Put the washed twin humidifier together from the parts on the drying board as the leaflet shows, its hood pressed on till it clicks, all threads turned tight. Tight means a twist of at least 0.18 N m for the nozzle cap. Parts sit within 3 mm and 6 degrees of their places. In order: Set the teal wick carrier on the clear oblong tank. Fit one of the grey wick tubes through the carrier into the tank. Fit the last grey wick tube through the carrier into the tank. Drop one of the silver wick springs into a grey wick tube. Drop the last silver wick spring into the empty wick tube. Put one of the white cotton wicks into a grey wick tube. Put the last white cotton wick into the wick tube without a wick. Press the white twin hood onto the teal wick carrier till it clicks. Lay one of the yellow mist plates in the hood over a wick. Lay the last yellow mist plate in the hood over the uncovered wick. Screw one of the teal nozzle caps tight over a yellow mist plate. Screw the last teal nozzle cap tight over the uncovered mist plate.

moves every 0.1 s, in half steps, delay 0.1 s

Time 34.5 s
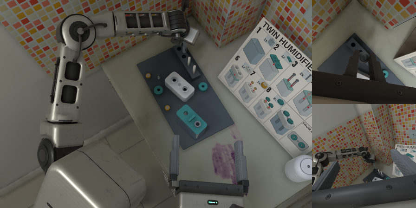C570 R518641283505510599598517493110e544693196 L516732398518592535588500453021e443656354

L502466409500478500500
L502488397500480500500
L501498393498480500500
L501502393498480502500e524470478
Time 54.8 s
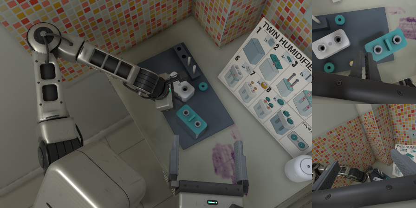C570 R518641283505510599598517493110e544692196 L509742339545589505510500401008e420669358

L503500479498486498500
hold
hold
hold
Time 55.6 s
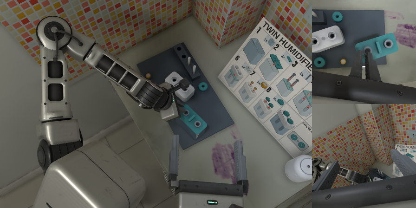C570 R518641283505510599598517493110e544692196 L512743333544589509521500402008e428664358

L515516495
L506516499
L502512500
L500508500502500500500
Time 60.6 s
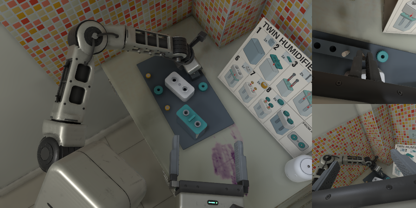C570 R518641283505510599598517493110e544692196 L526756381534592518546500411009e449665356

hold
L500496500
L500478500
L500456498
L500436490500502500500
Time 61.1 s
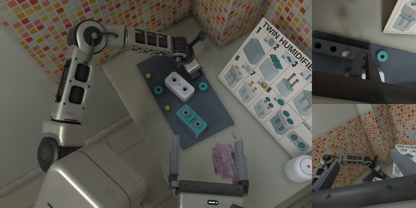C570 R518641283505510599598517493110e544692196 L526754381534592518546500411008e448665356

L499424478500506500500
L498414466500508500500
L498410453500510500500
L498418435500512500500e468472493
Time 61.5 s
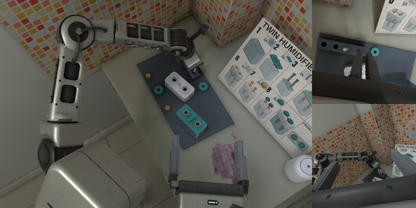C570 R518641283505510599598517493110e544693196 L526738376535592517543500410008e442658355

L498434418498514502500
L498460406498512502500
L497482396500512500500
L498494392500512500500
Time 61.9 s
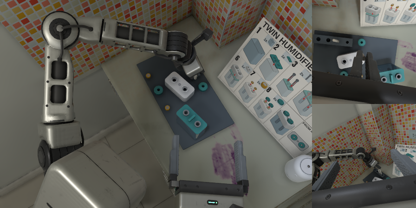C570 R518641283505510599598517493110e544692196 L525724360536592513535500406008e436652353

L498498392498512500500
L496502392498510500500
L495504397500510500500e529476481
L498510416500510500500
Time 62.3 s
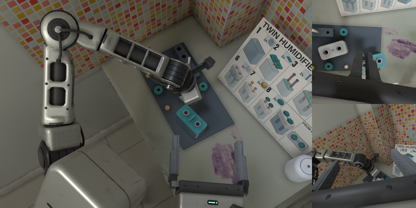C570 R518641283505510599598517493110e544692196 L524724334537592510526500403008e441644349

L498516443498508500500
L499512469
hold
hold
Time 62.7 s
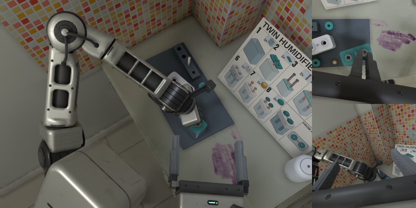C570 R518641283505510599598517493110e544692196 L523726324537592508522500402008e445642347

hold
hold
hold
L500500502
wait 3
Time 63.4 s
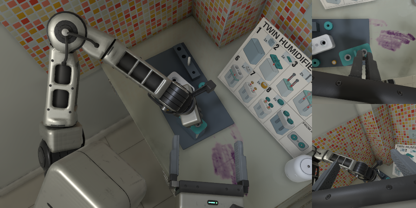C570 R518641283505510599598517493110e544692196 L524726324537592508522500402008e445643347

L509510494
L516520490e527508500
L512522491502502500500e522518507
L503520497e510520510
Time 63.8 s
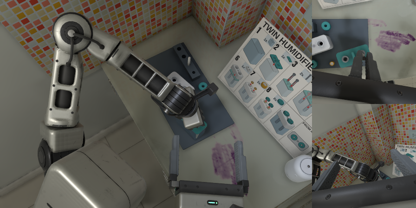C570 R518641283505510599598517493110e544692196 L526728322537593508521500402008e448643347

L500532500500500500500e512518508
L500548500
L500562500
L500564500
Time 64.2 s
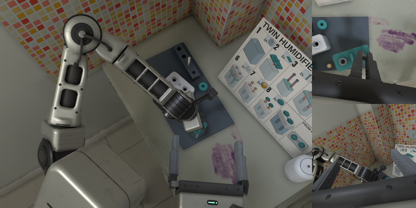C570 R518641283505510599598517493110e544693196 L526737322537593508521500402008e451647348

L500550500
L500532500
L498516500
hold
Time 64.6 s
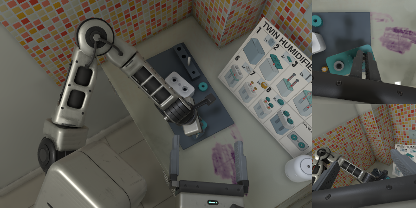C570 R518641283505510599598517493110e544692196 L526746322537593508521500402008e457651349

L500500500
hold
L500500500500500500516
L500500500
hold
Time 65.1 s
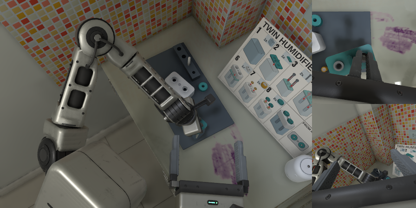C570 R518641283505510599598517493110e544692196 L526746322537593508521500402024e457652349

hold
L500496500
L500478502
L499460513500498500500
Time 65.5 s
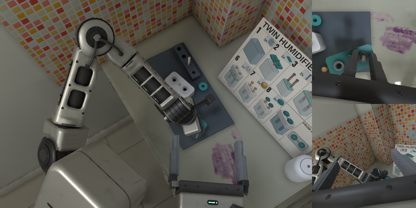C570 R518641283505510599598517493110e544692196 L526745322537592508521500402024e456651349

L494472548500488500500
L491494586500480500500
L489508605500476500500
L488508611500474500500
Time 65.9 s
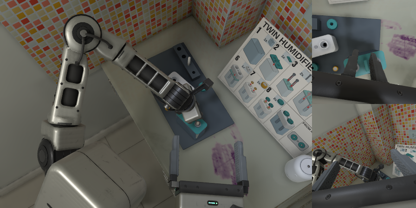C570 R518641283505510599598517493110e544693196 L524741335536592512531500405024e450651351

L486508612500474500500
L486510612500474500500
L486512612500474500500
L488512611502474500500
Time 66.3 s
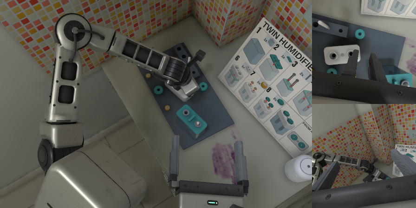C570 R518641283505510599598517493110e544693196 L522743359533593518548500412024e442656354

L488514609502474500500
L487516605502476500500
L489516587500480500500
L494512563500486500500
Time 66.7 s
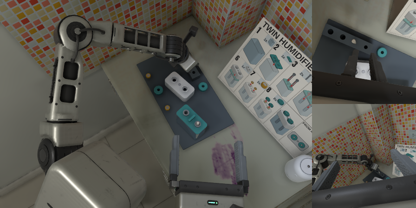C570 R518641283505510599598517493110e544692196 L519747382530592524563500423024e441660356

L497506533502492500500
hold
hold
hold
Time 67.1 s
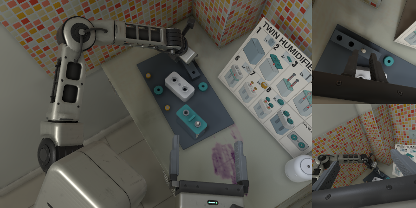C570 R518641283505510599598517493110e544692196 L519748388528592526567500426024e442662357

L500500500
hold
L502506502
L505518505
L508526508
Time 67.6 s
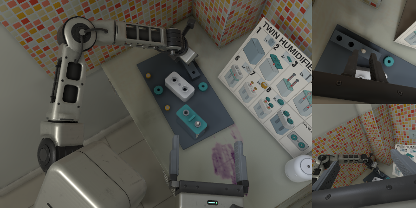C570 R518641283505510599598517493110e544692196 L519749388528592526567500426024e443662357

L510526508
L510524506
L508522506
L505516505
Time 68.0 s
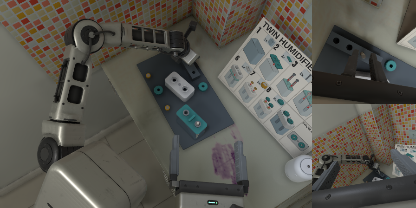C570 R518641283505510599598517493110e544692196 L521754389528592526567500426024e447665357

hold
L500500500
hold
hold
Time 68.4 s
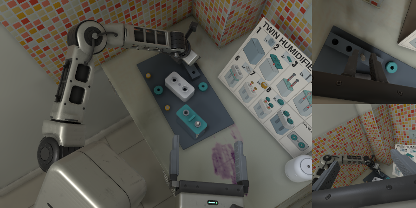C570 R518641283505510599598517493110e544692196 L521756390528592526567500426024e448666357

hold
L500500500500500500497
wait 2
L500500500500500500497
hold
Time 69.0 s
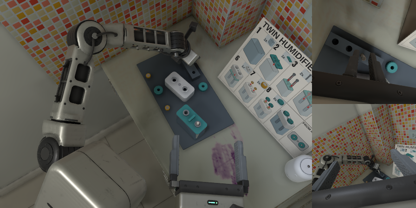C570 R518641283505510599598517493110e544692196 L521756390528592526567500426021e448666357

L500500500500500500497
hold
L500500500500500500497
hold
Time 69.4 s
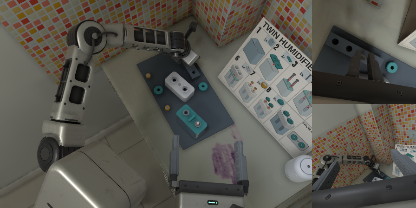C570 R518641283505510599598517493110e544692196 L521756390528592526567500426015e448666357

L500500500500500500497
hold
L500500500500500500497
hold
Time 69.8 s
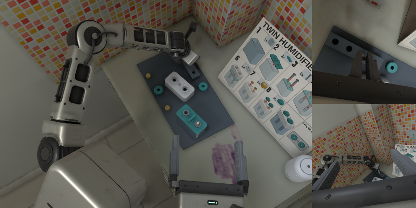C570 R518641283505510599598517493110e544692196 L521756390528592526567500426009e448666357

hold
L500496500
L500476500
L499454496
L497440478500504500500
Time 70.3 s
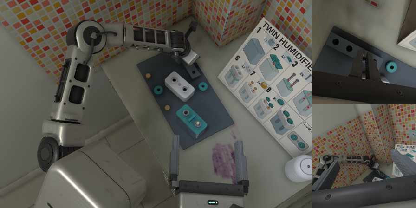C570 R518641283505510599598517493110e544692196 L521754390528592526567500426008e447665357

L494434456500508500500
L493434432500510500500
L489436414500512500500
L488442402500514500500
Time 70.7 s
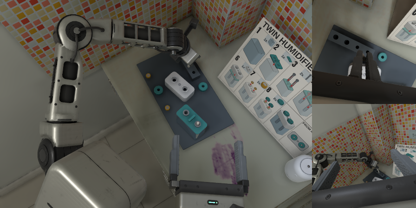C570 R518641283505510599598517493110e544693196 L520740381530592525564500423008e440658356

L488450398498514502500
L487460394498514502500
L486470392500514502500e486478491
L486480390500514500500
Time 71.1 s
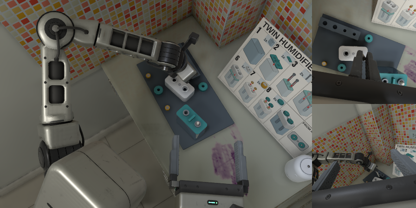C570 R518641283505510599598517493110e544693196 L517729360532592522555500417008e433651353

L486486392498512500500
L490494408498510500500
L493498432498508500500
L496502464
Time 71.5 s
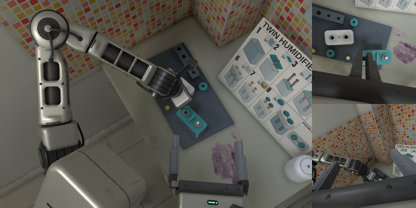C570 R518641283505510599598517493110e544692196 L514726338534592519548500412008e434646351

L497502488500502500500
L500500498
hold
hold
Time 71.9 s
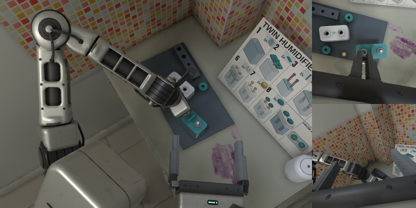C570 R518641283505510599598517493110e544692196 L514726333534592518546500411008e435645350

hold
L510510500498500502500
L520520498
L516522498
L504520499
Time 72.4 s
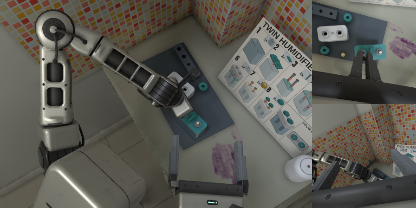C570 R518641283505510599598517493110e544692196 L516728333533593517546500411008e438644349

L498532500
L498548500
L502562500
L502564500
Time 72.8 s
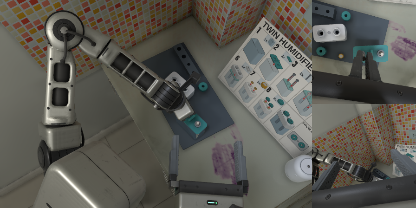C570 R518641283505510599598517493110e544692196 L516735333533593517546500411008e442646350

L500550500
L498532500
L498516500
hold
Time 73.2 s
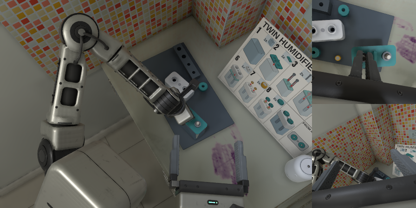C570 R518641283505510599598517493110e544692196 L516746333533593518546500411008e448650351

hold
hold
L500500498500500500516
hold
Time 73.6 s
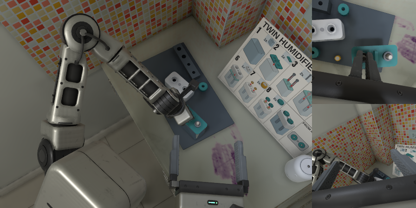C570 R518641283505510599598517493110e544692196 L516746333533593518546500411009e448651351

L500500500
hold
L500488502
L500468502
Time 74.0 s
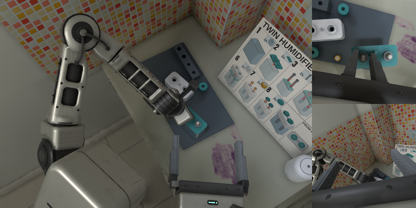C570 R518641283505510599598517493110e544692196 L516746333533593518546500411024e448651351

L498464509500508498500
L495480524502522498500
L492498537502532498500
L491504543502536498500
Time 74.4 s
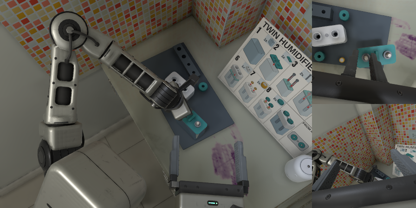C570 R518641283505510599598517493110e544692196 L515741336536592514536500407024e442650352

L491506543500536498500
L491508541500536498500
L490510539502536498500
L490512539501536496500
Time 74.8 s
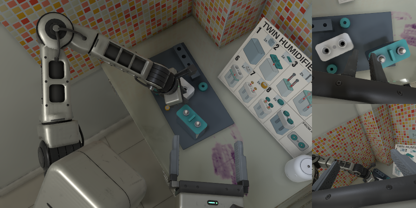C570 R518641283505510599598517493110e544692196 L514742345540591504511500401024e431655355

L488514539499538496500
L488514539500538498500
L490514539502538498500
L490516539502536498500
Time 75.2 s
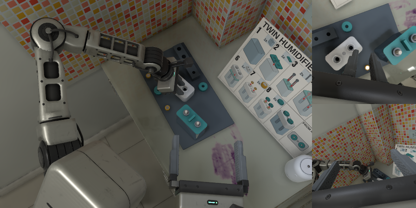C570 R518641283505510599598517493110e544692196 L511745354542591493484499401024e423665358

L490520537500536498500
L489522535500536498500
L492518526500530498500
L497508513
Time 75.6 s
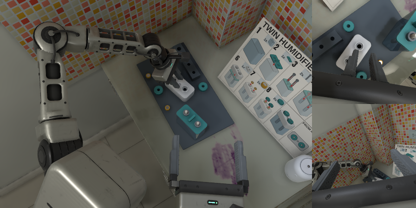C570 R518641283505510599598517493110e544692196 L509749361540590481459499409024e422671359

hold
hold
hold
hold
L498500502
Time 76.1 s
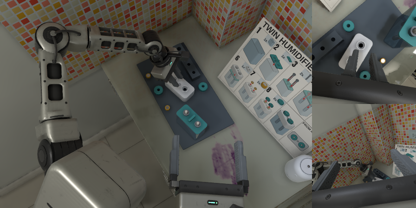C570 R518641283505510599598517493110e544692196 L509750362540590480456499410024e423672359

L495498507502500500500
L490496510502498500500
L489496513502496500500e485500497
L485496516502496500500e485500497
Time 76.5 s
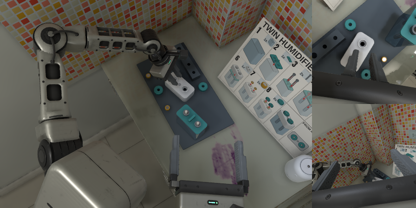C570 R518641283505510599598517493110e544692196 L508749364540590481457501410024e421673359

L484494518502494500500e485500497
L482494518502494502500e479506497
L482496518502494502500e479508497
L480498519500494500500e479512497
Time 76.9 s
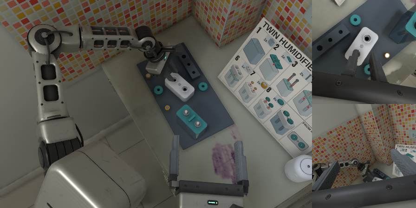C570 R518641283505510599598517493110e544692196 L504748368541590484460502408024e417673358

L481498517500494500500e481510496
L484500512500496500500e481514496
L487504507498496500500e481520496
L488506503e485524497
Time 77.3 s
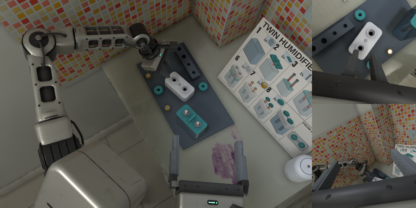C570 R518641283505510599598517493110e544693196 L500748371541590486464502407024e413676358

L494506499498498500500e489524498
L499506496e492528500
L505508493498500498500e498526500
L510506488498502498500
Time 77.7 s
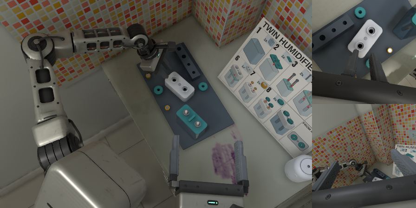C570 R518641283505510599598517493110e544692196 L500749370542590485465500406024e410681357

L511508485498504500500
L515504484498504500500e507528503
L517502486498504500500e511518504
L519500485500506500500e515514505
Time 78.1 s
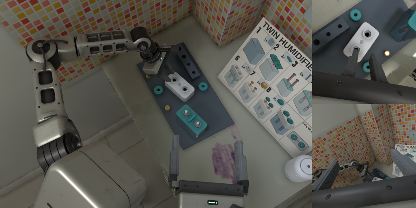C570 R518641283505510599598517493110e544692196 L502750367541589482463499407024e411687357

L519500485500506500500e513514503
L519500483500506500500e517512504
L518498488502506500500e513506503
L516498490502506500500
